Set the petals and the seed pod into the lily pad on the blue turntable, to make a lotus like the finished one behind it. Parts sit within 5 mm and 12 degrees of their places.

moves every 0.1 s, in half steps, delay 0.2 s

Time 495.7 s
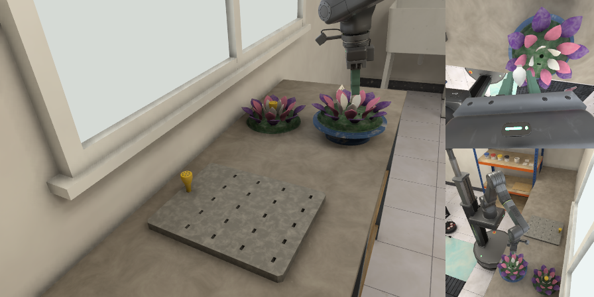C529 R586591481509600496533501594027e595485405

R515556515502506500500
R505542503
R502522498
hold
R499500496
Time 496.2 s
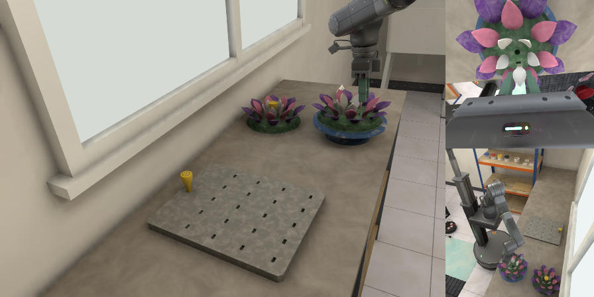C529 R596603492509599495551500586027e597494417

hold
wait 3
R499498496
hold
hold
hold
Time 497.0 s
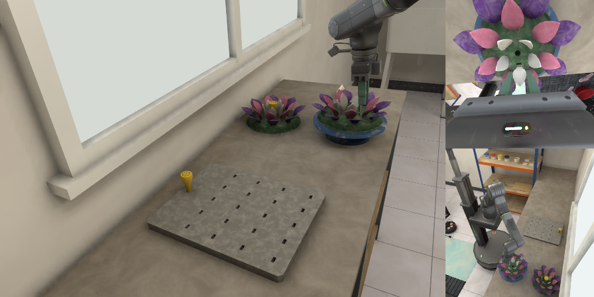C529 R596604491509599495551500586027e597495417

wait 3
R501500496
R501504496
R499506496
R499508496
R502510498
R502510498
R502508498
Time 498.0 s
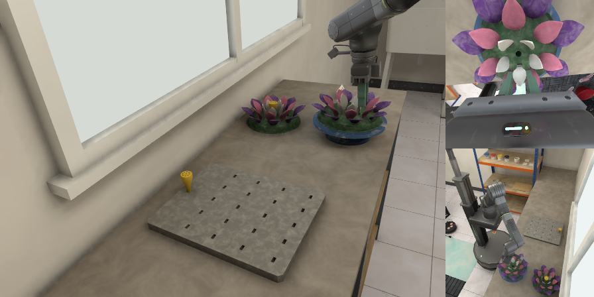C529 R595606491509599495551500586027e597495418

R500508498
R500506498
R502506498
hold
hold
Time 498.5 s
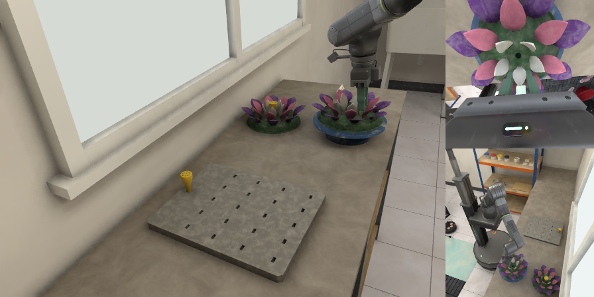C529 R595609491509599495551500586027e597496419

R499498496
hold
hold
R502498498500500500510
R502498498500500500509
